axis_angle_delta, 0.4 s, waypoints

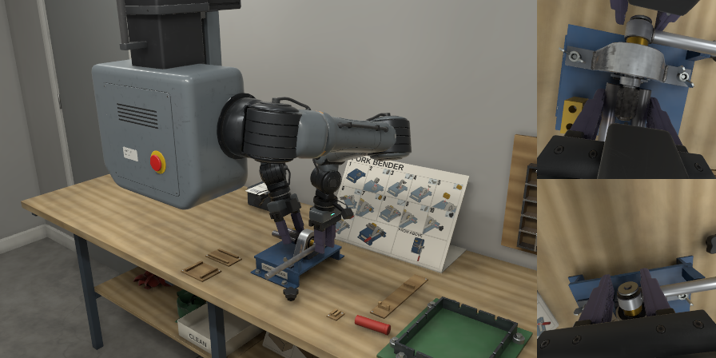R 464 -60 92, 0 1 -100, -100 0 0, 39. L 462 57 90, 0 -37 -93, -100 0 0, 59. Base. Camera -702 -908 818, 70 63 -34, 67 -75 -3

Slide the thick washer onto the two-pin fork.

right position: -0.3 -0.1 2.7; gripper: 5.2
left position: 0.0 0.0 0.3; rotation: -0.96 0.03 -0.29 0.4; gripper: 4.7
base: 0.0 0.0 0.0
